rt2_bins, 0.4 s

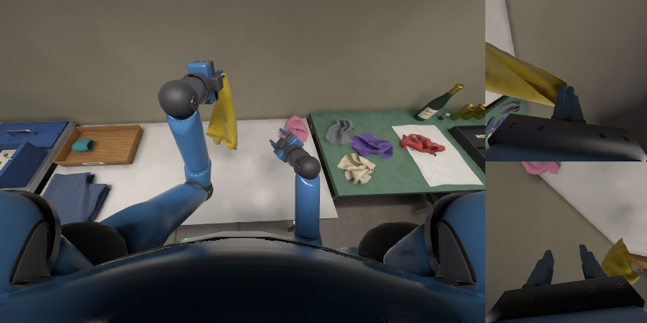R 525 -148 323, 87 23 -43, -47 62 -63, 50. L 576 77 564, 92 -24 -32, 34 6 94, 2. Base. Head 0 60. Camera 97 0 861, 50 0 -87, 0 -100 0

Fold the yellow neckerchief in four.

0 111 136 109 179 137 128 119 130 122 138 121 121 118 254 128 128 128 128 128
